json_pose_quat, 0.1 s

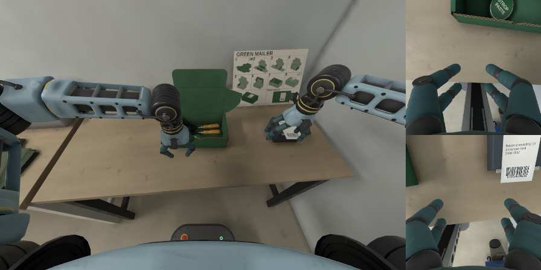R 446 -308 162, 7 0 -100, -5 -100 -1, 96, tips 19 -55 131, 19 57 132, -19 57 132, -19 -57 132. L 386 83 144, 5 1 -100, 11 -99 0, 39, tips 19 27 131, 19 -28 131, -19 -28 131, -19 28 131. Base. Head 0 52. Camera 127 -2 565, 61 0 -79, 0 -100 0
{"right": {"position": [0.446, -0.308, 0.162], "rotation": [0.002, -0.999, 0.024, -0.034], "gripper": 0.096, "thumb": [0.019, -0.055, 0.131], "index": [0.019, 0.057, 0.132], "middle": [-0.019, 0.057, 0.132], "ring": [-0.019, -0.057, 0.132]}, "left": {"position": [0.386, 0.083, 0.144], "rotation": [0.003, -0.998, -0.055, -0.025], "gripper": 0.039, "thumb": [0.019, 0.027, 0.131], "index": [0.019, -0.028, 0.131], "middle": [-0.019, -0.028, 0.131], "ring": [-0.019, 0.028, 0.131]}, "base": [0.000, 0.000, 0.000], "head": [-0.002, 0.907]}

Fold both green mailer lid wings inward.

{"right": {"position": [0.476, -0.274, 0.188], "rotation": [0.002, -0.988, 0.152, -0.029], "gripper": 0.079, "thumb": [0.019, -0.044, 0.131], "index": [0.019, 0.047, 0.131], "middle": [-0.019, 0.047, 0.131], "ring": [-0.019, -0.047, 0.131]}, "left": {"position": [0.429, 0.107, 0.174], "rotation": [0.002, -0.984, -0.176, -0.019], "gripper": 0.032, "thumb": [0.019, 0.023, 0.130], "index": [0.019, -0.021, 0.130], "middle": [-0.019, -0.021, 0.130], "ring": [-0.019, 0.020, 0.130]}}
